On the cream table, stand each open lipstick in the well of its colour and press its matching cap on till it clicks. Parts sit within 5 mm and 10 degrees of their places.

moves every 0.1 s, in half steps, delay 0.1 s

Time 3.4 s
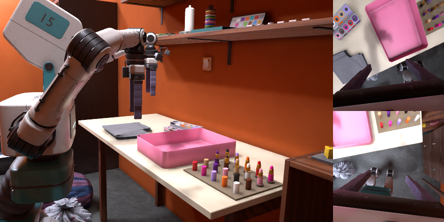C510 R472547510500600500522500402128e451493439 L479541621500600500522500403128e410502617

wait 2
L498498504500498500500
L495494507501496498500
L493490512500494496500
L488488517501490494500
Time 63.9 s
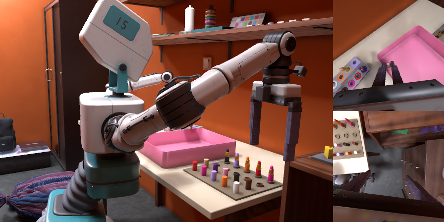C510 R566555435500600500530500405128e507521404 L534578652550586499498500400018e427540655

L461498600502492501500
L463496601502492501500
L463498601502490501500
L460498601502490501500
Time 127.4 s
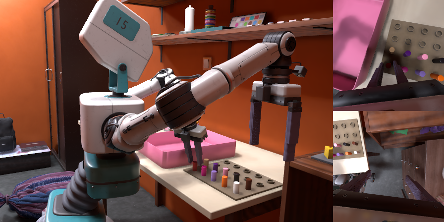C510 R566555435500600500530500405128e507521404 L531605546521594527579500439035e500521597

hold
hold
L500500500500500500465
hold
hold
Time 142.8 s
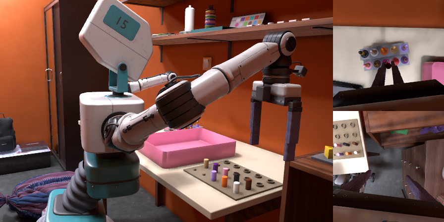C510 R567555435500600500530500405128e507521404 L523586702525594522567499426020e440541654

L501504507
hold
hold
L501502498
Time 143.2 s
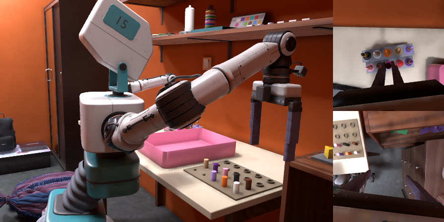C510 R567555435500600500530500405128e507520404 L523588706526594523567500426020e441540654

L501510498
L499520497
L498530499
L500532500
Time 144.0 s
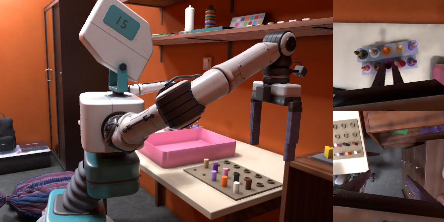C510 R567555435500600500530500405128e507520404 L523598705526594524568500426020e439544655

L500522500
L497528501
L497534501
L498536499
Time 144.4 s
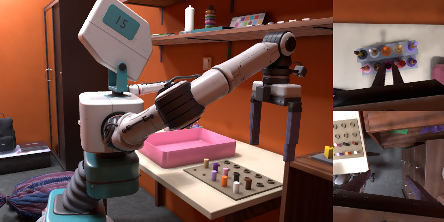C510 R566555434500600500530500405128e507520404 L523598705527593524568500426020e439544655

L498538499
L497540501
L497540501495500504500
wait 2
L499506502
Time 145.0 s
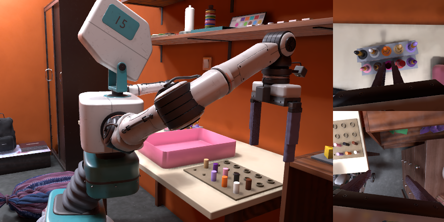C510 R566555434500600500530500405128e507521404 L523598705527593525568500426020e439544655

L497504501495500504515
hold
hold
hold
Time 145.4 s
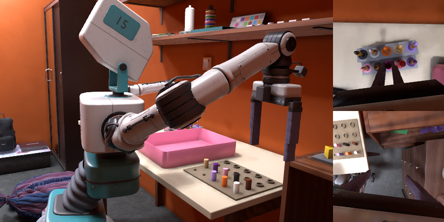C510 R567555435500600500530500405128e507521404 L523598705526594523568500426020e439544655

L500496500
L501474498500502500500
L502450492500504500500
L504436468500506500500
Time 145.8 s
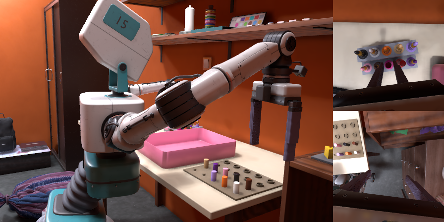C510 R567554435500600500530500405128e507520404 L523596705526594523567500426035e440544655

L508432440501508498500
L510444419501508498500
L512464406500508500500
L515480399500508500500e491492500
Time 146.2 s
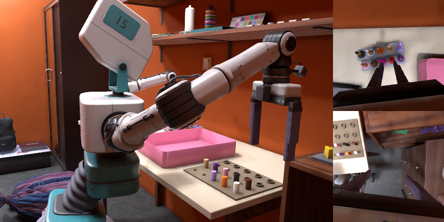C510 R566555435500600500530500405128e507520404 L524583693528593522563500423035e437541655

L515488394500508500500e494490499
L513494393500508500500e498492499
L515500394498508499500e505494498
L517502393498508499500e510496499
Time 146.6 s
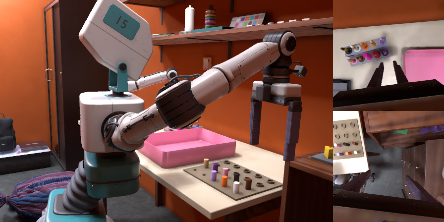C510 R567554435500600500530500405128e507520404 L527579671529593522559501419035e436539655

L516506392498508499500e515490497
L513508393498508499500
L515508394498510499500
L515508394500510500500
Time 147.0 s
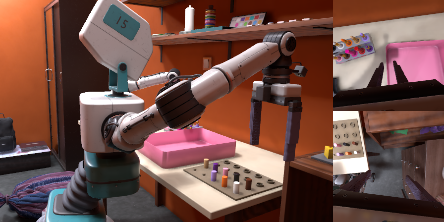C510 R567555435500600500530500405128e507520404 L530580647532593520554500416035e439537654

L515508394500508500500
L515508394498508499500e544476486
L515510394498508499500
L515508394499508497500
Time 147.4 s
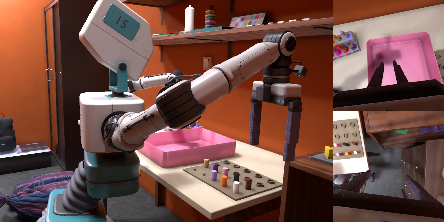C510 R567555435500600500530500405128e507520404 L533582624533593518548500413035e449533651

L515508394499510497500
L514508396500510500500
L514508396500508500500e568474460
L515508394499508497500e565470451
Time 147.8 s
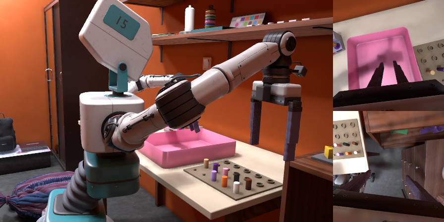C510 R566554435500600500530500405128e507520404 L536584601535592517543500410035e463529645

L515508394499508497500
L514510396500510500500
L515510394498510499500
L515510394498508499500
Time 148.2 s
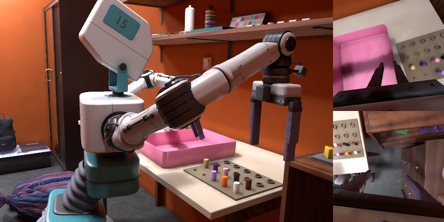C510 R567555435500600500530500405128e507520404 L540586578537592515537501407035e478523633

L514510396501508498500e557486424
L514512396499508497500e553488420
L514514396499508497500e549496419
L514516396498510499500e544502415
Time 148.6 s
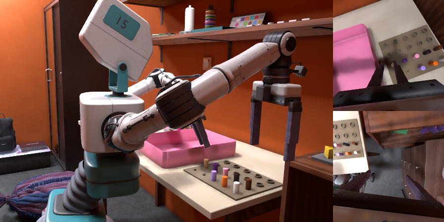C510 R567555435500600500530500405128e507520404 L543588554539591513532500405035e491521616

L515520397500510500500e538504414
L515524399499508497500
L514528403499508497500
L509532425499508497500
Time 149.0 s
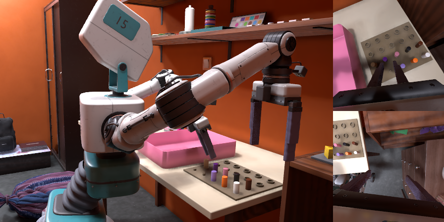C510 R567555435500600500530500405128e507520404 L546593532540591511526501403035e500522596

L506532451
L504520477
L502506492500502500500
L501500498
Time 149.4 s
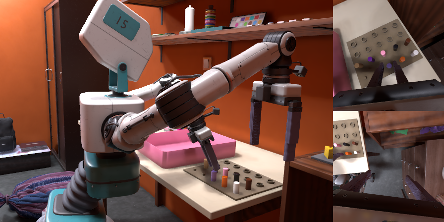C510 R567555435500600500530500405128e507520404 L547599520541591510523500403035e504525586

hold
L500502500
L499516502
L499534502
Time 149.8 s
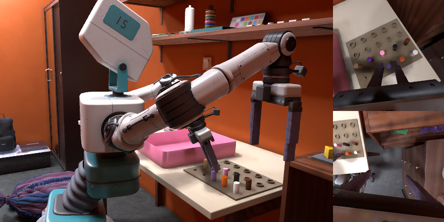C510 R567555435500600500530500405128e507520404 L547599519541591510522501402035e504526585

L500540500
L500538500
L500524500
hold
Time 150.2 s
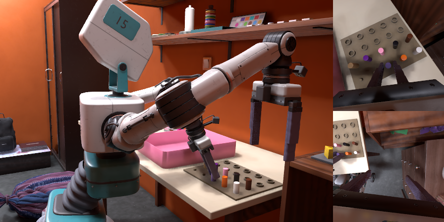C510 R567555435500600500530500405128e507520404 L547607519541591510522501402035e505530585

hold
L498498499500500500465
hold
L500500500
hold
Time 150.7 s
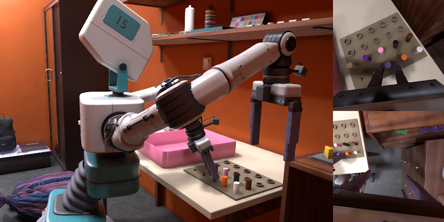C510 R567555435500600500530500405128e507520404 L547607519541591510522501402023e506530585

L502496501
L501476503500498500500e494482503
L500454512500496500500e490472510
L500442541500494500500e484468537
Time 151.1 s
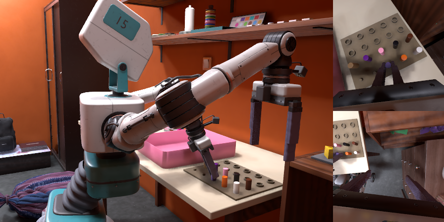C510 R567555435500600500530500405128e507521404 L547605520541591510522500403020e505529585

L500444571500492500500e478470565
L500452591500492500500e472476580
L500462600500490500500e468484583
L502470604502490501500e464488583
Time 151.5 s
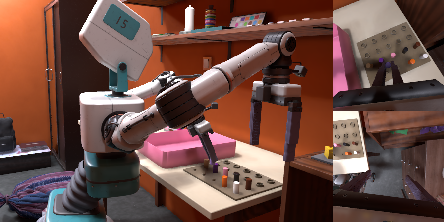C510 R567555435500600500530500405128e507520404 L547594533541590511527500404020e500522598

L501476606502492501500e460494581
L501480606502492501500e457498579
L501480606500490500500e452502574
L501482606500490500500e451504569
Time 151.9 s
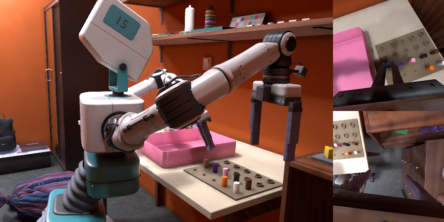C510 R567555435500600500530500405128e507520404 L548588556540591514533500406020e492521616

L501484606502490501500e448506565
L501484606502490501500e447508560
L501486606502492501500e447512555
L500486607502492501500e447514551
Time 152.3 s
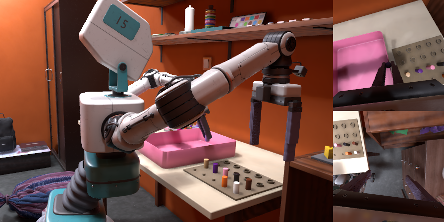C510 R567555435500600500530500405128e507521404 L548584580539591517540500408020e480523631

L500486607500490500500e446514544
L501484606500490500500
L501484606502492501500
L501486606503492499500
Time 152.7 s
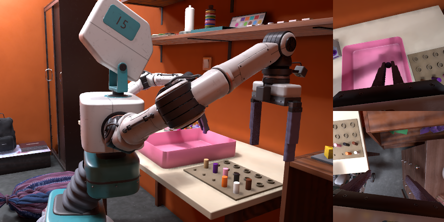C510 R567555435500600500530500405128e507521404 L548581603537591519546500411020e468526641

L501486606501490498500
L501486606500490500500e462508520
L501486606502492501500
L501486606503492499500
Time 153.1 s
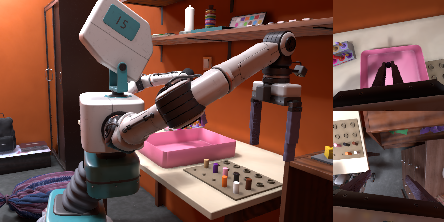C510 R567554435500600500530500405128e507520404 L548578627536591521551500414020e459529647

L502486608501490498500
L500488607500490500500
L501490606502492501500e489502503
L501492606503492499500e495500502
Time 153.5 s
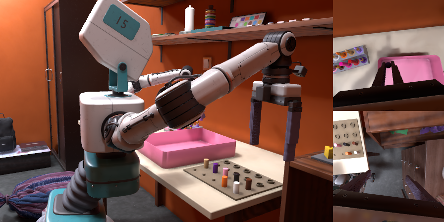C510 R567555435500600500530500405128e506520404 L549575650534591523557500418020e454532650

L501492606501490498500e500500500
L500498607501490498500
L503504607503492499500
L504512605503492499500
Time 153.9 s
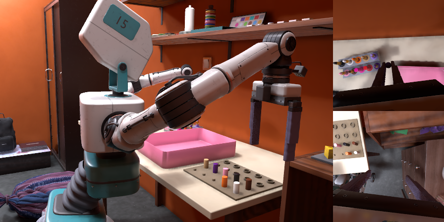C510 R567555435500600500530500405128e507520404 L549573674533591525562499422020e454532650

L503520599502490501500
L502530576503492499500
L502534547503494499500
L501522523
